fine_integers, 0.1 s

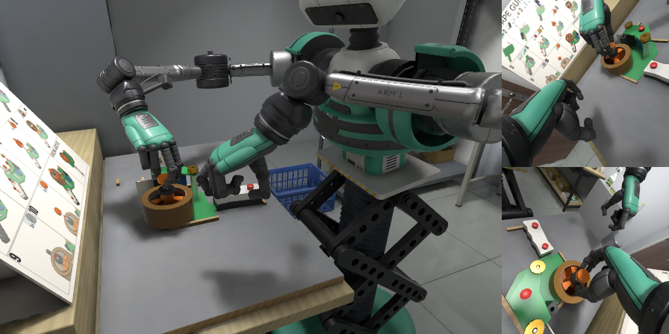R 536 7 128, -1 0 -100, -43 90 1, 35, tips 15 21 124, 24 72 125, 6 71 125, -10 40 66, -22 39 60. L 443 199 153, 1 0 -100, -92 39 -1, 26, tips 16 -19 107, 17 -75 107, 7 -44 74, -10 -41 66, -21 -39 59. Base. Camera 587 643 440, -33 -84 -43, -93 36 -1
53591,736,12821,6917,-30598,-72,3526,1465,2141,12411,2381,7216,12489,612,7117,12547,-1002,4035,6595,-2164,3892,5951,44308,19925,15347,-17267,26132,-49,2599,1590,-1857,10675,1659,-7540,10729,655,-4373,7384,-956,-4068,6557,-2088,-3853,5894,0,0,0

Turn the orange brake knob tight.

53520,773,12782,5845,-30820,-74,1822,1465,3141,12511,2381,6216,12589,612,6617,12547,-1004,4038,6612,-2143,3893,5953,44285,19895,15369,-17264,26128,-49,2617,1645,-1841,10595,1657,-7543,10724,657,-4382,7353,-958,-4066,6555,-2143,-3863,5822,-6,5,1
